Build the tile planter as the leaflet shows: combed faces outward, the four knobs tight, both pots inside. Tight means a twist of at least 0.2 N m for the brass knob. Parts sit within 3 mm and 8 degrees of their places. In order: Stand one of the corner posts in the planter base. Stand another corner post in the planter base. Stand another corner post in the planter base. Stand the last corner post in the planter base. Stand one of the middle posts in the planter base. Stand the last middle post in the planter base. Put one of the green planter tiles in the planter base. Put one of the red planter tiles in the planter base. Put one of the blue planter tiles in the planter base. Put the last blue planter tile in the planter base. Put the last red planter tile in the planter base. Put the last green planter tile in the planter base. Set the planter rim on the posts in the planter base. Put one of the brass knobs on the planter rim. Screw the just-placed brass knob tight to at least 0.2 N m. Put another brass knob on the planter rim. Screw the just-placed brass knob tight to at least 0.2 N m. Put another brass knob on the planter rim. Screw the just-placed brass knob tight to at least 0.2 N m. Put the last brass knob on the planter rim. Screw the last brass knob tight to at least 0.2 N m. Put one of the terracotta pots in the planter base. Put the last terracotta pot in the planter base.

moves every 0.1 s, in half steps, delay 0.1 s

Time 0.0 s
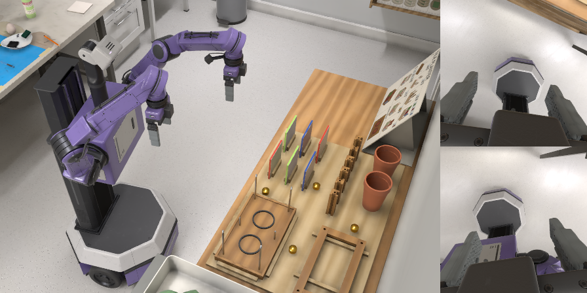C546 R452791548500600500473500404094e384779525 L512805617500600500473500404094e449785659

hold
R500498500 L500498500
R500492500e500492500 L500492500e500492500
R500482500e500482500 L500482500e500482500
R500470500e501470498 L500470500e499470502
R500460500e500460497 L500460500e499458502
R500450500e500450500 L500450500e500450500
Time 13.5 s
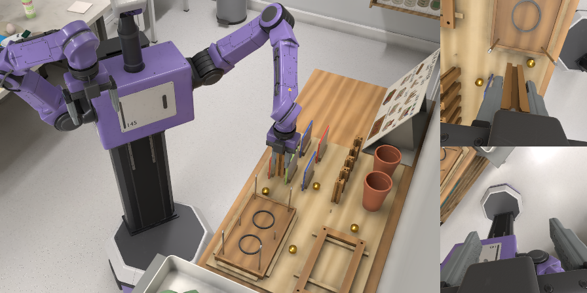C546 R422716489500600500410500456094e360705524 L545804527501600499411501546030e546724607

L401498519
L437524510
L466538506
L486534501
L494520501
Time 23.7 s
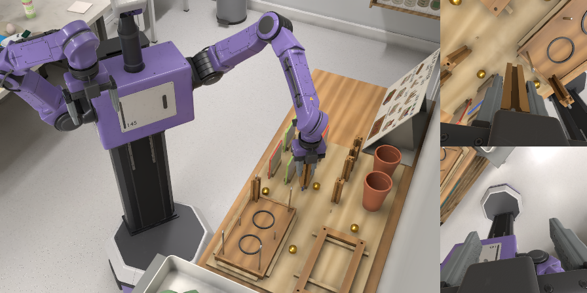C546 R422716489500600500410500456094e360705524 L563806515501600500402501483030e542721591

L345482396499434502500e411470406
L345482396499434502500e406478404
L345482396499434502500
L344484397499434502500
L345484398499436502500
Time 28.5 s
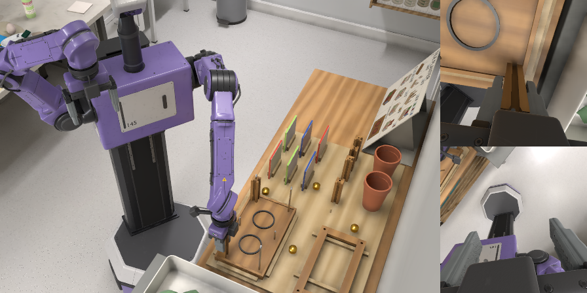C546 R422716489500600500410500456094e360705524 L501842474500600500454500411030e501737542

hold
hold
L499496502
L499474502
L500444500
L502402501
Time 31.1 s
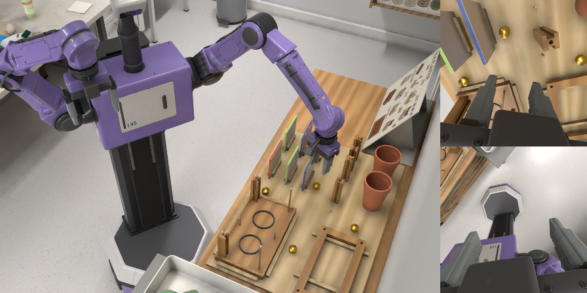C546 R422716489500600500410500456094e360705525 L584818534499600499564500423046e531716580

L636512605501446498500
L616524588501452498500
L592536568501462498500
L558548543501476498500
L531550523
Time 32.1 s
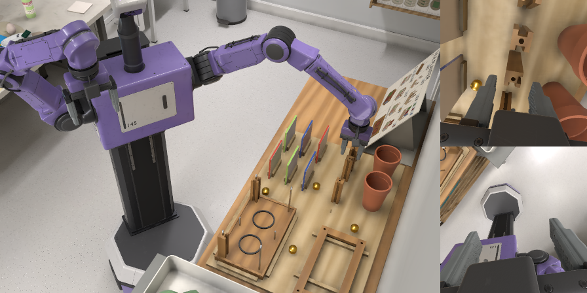C546 R422716489500600500410500456094e360705524 L613828556500600500589500454046e546731584

hold
L502520501
L500542503
L502572504
L500590503
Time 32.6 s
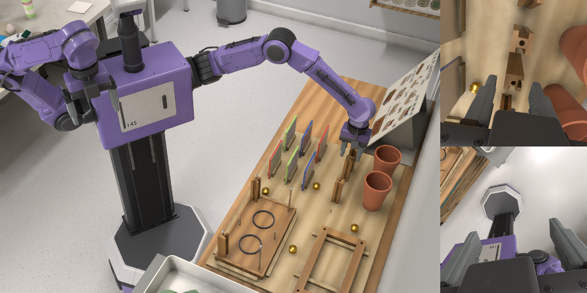C546 R422716489500600500410500456094e360705524 L613832556500600500589500454046e547732584

L502588501
L500572500
L500544500
L499524502
L499510502
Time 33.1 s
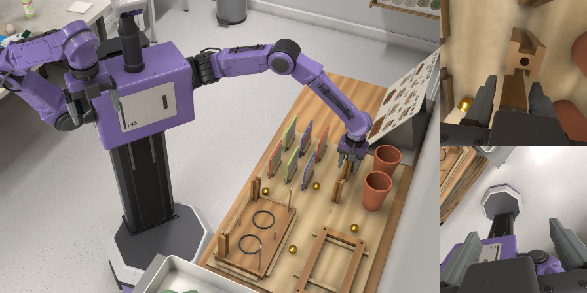C546 R422716489500600500410500456094e360705524 L614846556500600500589500454046e551741581

L499504502500500500460
L500502500500500500460
L500500500500500500460
L500500500498500499490
L500496500498500499490
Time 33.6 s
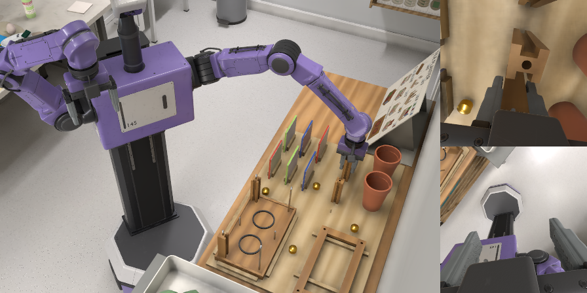C546 R422716489500600500410500456094e360705524 L613847557500600500589500454030e551741581

L500474500500500500490
L500444500e489466517
L500398497e477442522
L494364492500506500500e467426524
L476354475500524500500
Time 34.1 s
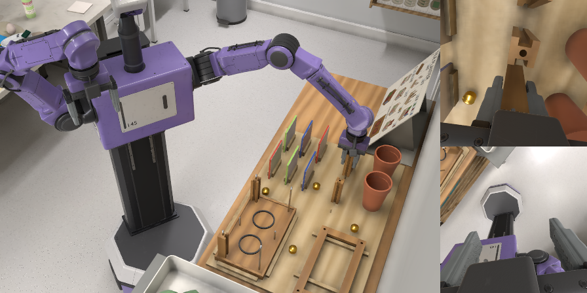C546 R423716489500600500410500456094e360705524 L614837556500600500589500454030e550737583

L454364452500546500500
L428396420502574501500
L407428392502598501500
L394454374502616501500
L388466366500622500500
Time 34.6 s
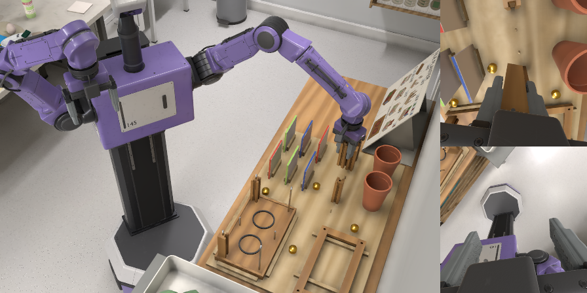C546 R422716489500600500410500456094e360705524 L602815543500600500562500422030e540722585

L383472365500624500500
L382472366500626500500e481494476
L383472365499626502500
L383474365499626502500
L385474363499624502500
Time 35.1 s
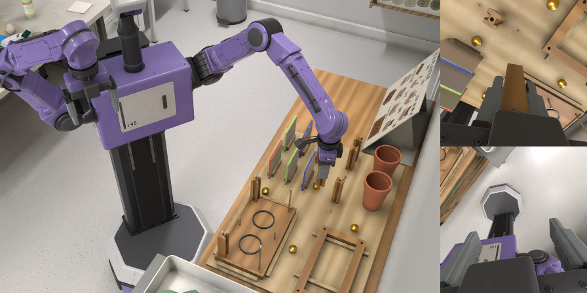C546 R422716489500600500410500456094e360705524 L579810517500600500481500402030e535719580

L383474365500624500500
L383474365500624500500
L383474365500624500500
L383474365499624502500
L385476366499624502500
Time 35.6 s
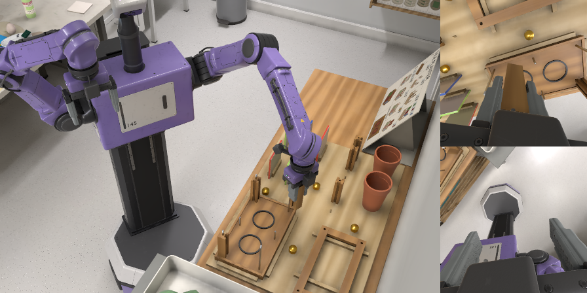C546 R422716489500600500410500456094e360705525 L555804490501600501413501451030e530724568

L386476367499624502500
L388480371499620502500
L403494389499604502500
L420512411497582500500
L451532444497552500500
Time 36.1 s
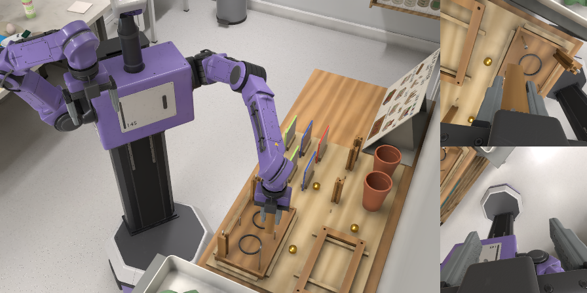C546 R422716489500600500410500456094e360705525 L533801466500600501404500529030e521737550

L473544470498528499500
L492538488498512499500
hold
hold
hold
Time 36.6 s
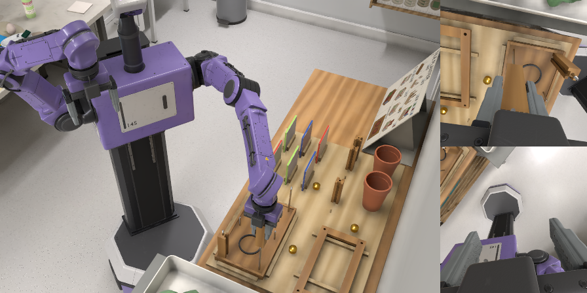C546 R422716489500600500410500456094e360705525 L528807460500600500411500546030e516745543

hold
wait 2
L500502500
L500506500
L500510500
L500514500
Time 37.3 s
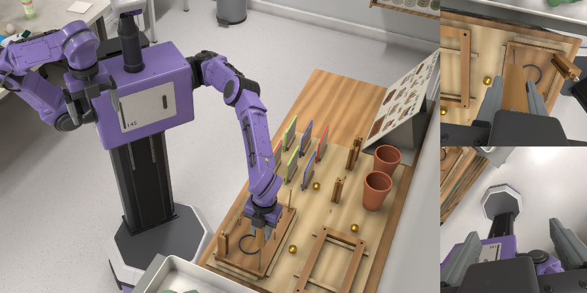C546 R422716489500600500410500456094e360705525 L528808460500600500411500546030e516746543

L500514500
L500516500
L500514500
L500516500
L500514500
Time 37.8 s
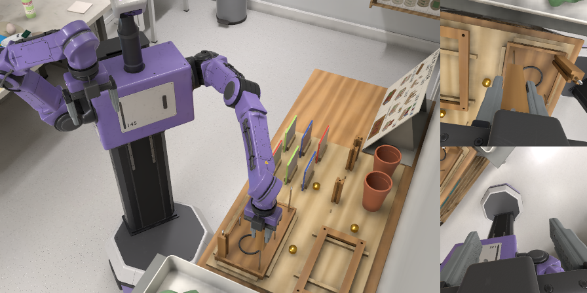C546 R422716489500600500410500456094e360705525 L528811460500600500411500546030e516746543

L499516502
L499514502
hold
hold
hold
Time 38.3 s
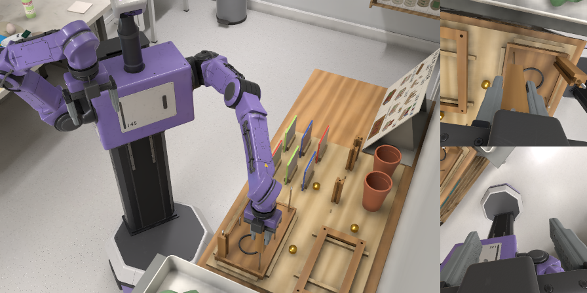C546 R422716489500600500410500456094e360705525 L528813460500600500411501546030e517747543

hold
L500522500
L500546500
L500574500
L500592500e510544490
L500604500
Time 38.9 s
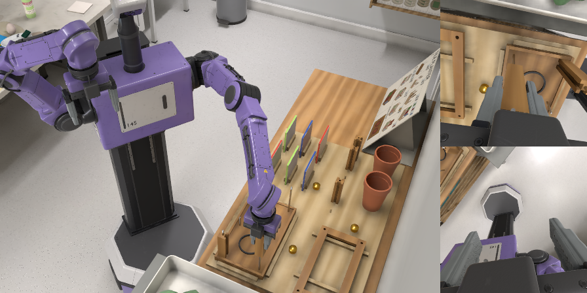C546 R422716489500600500410500456094e360705525 L528821460500600500411500546030e517749542

L500604500
L500590500
L500570500
L499548502
L500530500500500500500
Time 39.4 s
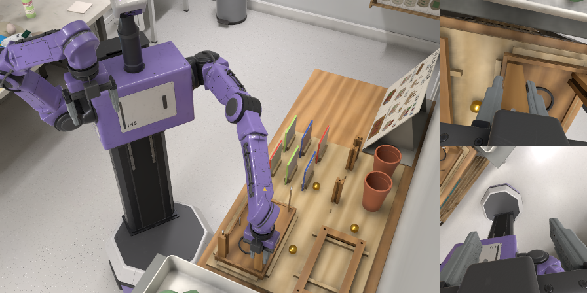C546 R422716489500600500410500456094e360705524 L528839460500600500411500546030e517760540

L500516500
hold
hold
hold
L500500500500500500516
hold
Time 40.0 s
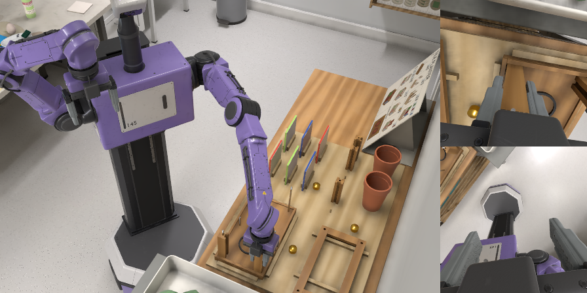C546 R422716489500600500410500456094e360705524 L528842460500600500411500546030e517762540

hold
hold
L500496500
L500474500
L500444500
L500408503
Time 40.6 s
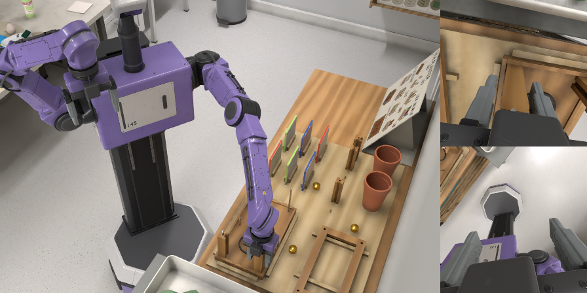C546 R422716489500600500410500456094e360705524 L528841460500600500411500546046e517762540

L504386508500496500500
L518392525500482500500
L537418549500464500500
L563452583502440501500
L586478610502420501500
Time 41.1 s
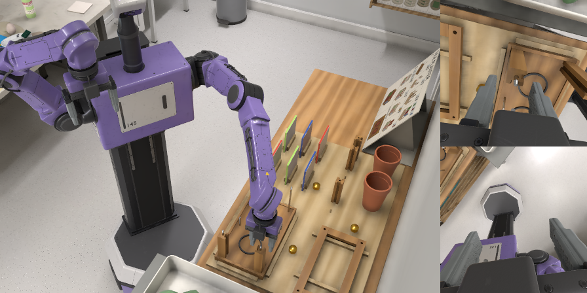C546 R422716489500600500410500456094e360705524 L531823463501600499408501539046e520748544

L601494630502408501500e563416596
L606500639500400503500
L606502645500398503500
L606502645502396501500
L609504644502396501500
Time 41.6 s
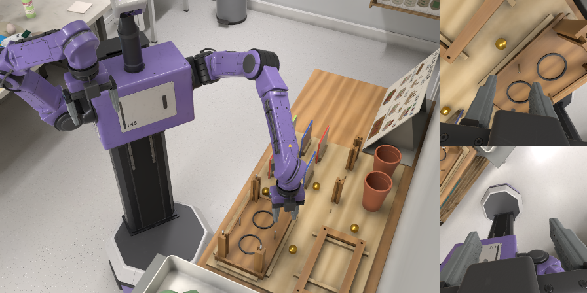C546 R422716489500600500410500456094e360705524 L550820486500600499402500480046e532731561

L609504644502396501500
L609504644502396501500
L609502644502396501500e518474572
L610502643503396500500e518480566
L609502642503396500500
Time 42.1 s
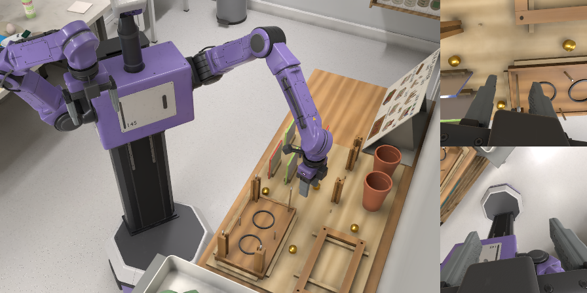C546 R422716489500600500410500456094e360705524 L570820511500600499433499425046e537723577

L609504642503396500500
L609502642500396500500
L610502643500396500500
L610502643501396498500
L607502643503398500500
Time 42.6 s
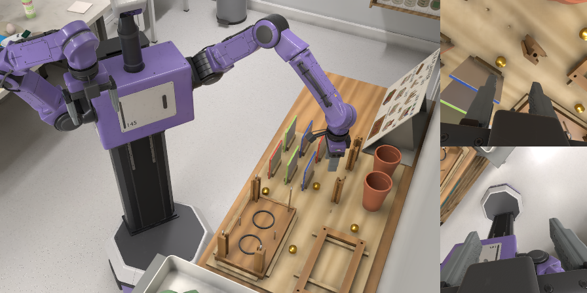C546 R422716489500600500410500456094e360705524 L594820541500600499506499400046e540721588

L607502640503398500500e530528533
L607502640500398500500
L604502635501402498500
L591510619501414498500
L573520597501432498500
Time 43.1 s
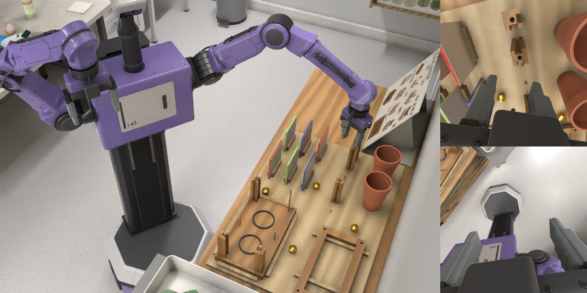C546 R422716489500600500410500456094e360705524 L614821566499600499565500424046e547727595

L549536564501454498500
L526544534
L511538515
hold
hold
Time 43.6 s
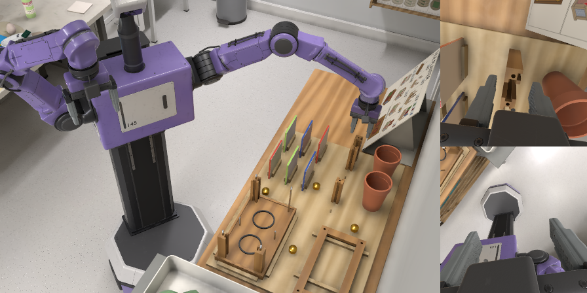C546 R422716489500600500410500456094e360705524 L626827581500600500589500454046e552735597

L500502500500500500500
hold
hold
L499520502
L499542504500498500500
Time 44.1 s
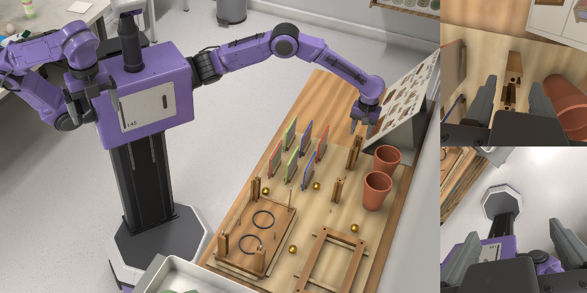C546 R422716489500600500410500456094e360705524 L626828581500600500589500454046e553736596

L499572504
L500588503
L502586501
L500570500
L499546502
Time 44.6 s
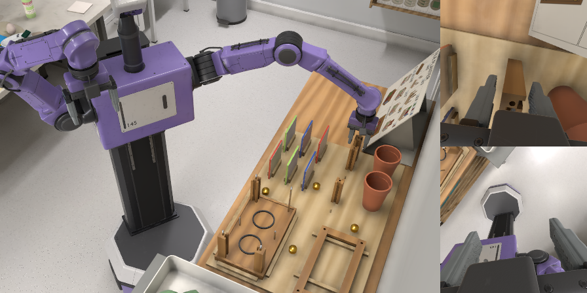C546 R422716489500600500410500456094e360705524 L626843582499600500589501455046e556743595

L500524500
L500510500
L500504500498500499460
L500502500500500500460
L500500500500500500460
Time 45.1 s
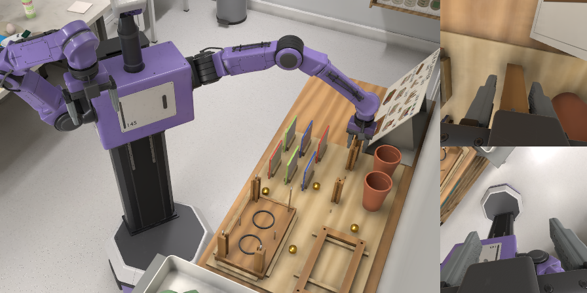C546 R422716489500600500410500456094e360705524 L626847582500600500589500455032e557747595

L500500500500500500490
L499496502500500500490
L499474502500500500490
L500442500
L498396499
L497360497500502500500
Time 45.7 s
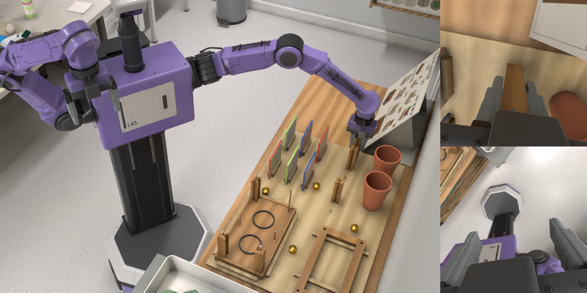C546 R423716489500600500410500456094e360705524 L627844582500600500589500455030e556744595

L486342489500508500500e457414514
L472344474500518500500e450412510
L441372446502536501500e441410503
L414404419502556501500
L390436394502570501500
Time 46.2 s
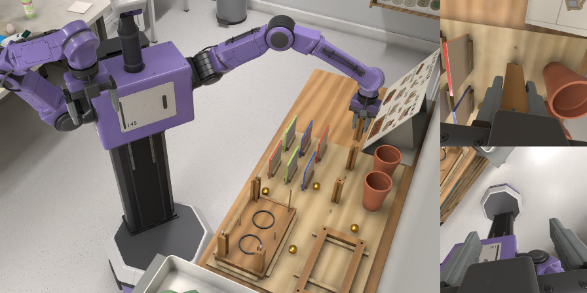C546 R422716489500600500410500456094e360705525 L623816578501600499585499448030e548728597

L378456381502580501500
L372468376502584501500
L370474375502586501500e445454488
L370476375500586503500
L369476373499586502500
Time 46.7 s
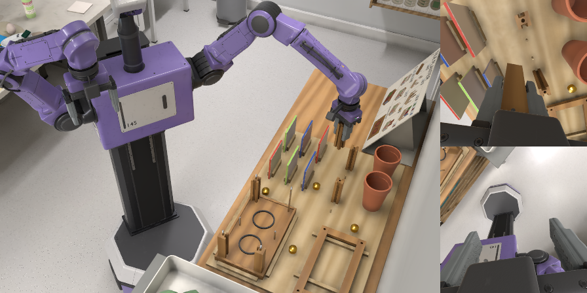C546 R422716489500600500410500456094e360705524 L600807556501600500548500412030e535714594

L369476373499586502500
L369476373500586500500
L369476373500586500500
L373478377502584501500e478496467
L389494393500572503500
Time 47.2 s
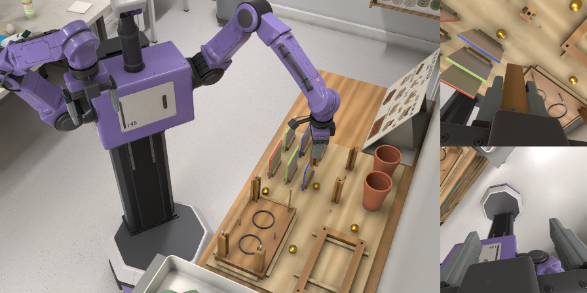C546 R422716489500600500410500456094e360705524 L574802532501600500492500400030e526709590

L411512413500558503500
L442532444499538502500
L469546469499522502500
L485538487
L494524495
